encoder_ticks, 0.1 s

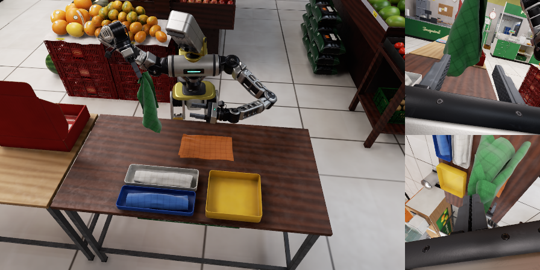R joints -4 130 41 92 -36 84 -76, 384 -250 456, 39 37 -84, -85 -20 -48, 2. L joints 59 43 -61 105 -22 43 -80, 406 -11 257, -13 -98 12, -99 13 0, 68. Torso joints 338. Base. Camera 1448 -10 1159, -69 3 -72, 4 100 0
2007,3527,2519,3090,1643,3008,1182,2,2724,2539,1350,3243,1794,2536,1134,68,338,0,0,2048

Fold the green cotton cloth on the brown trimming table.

2007,3527,2519,3090,1643,3007,1182,3,2741,2518,1317,3274,1761,2480,1160,56,338,0,0,2048
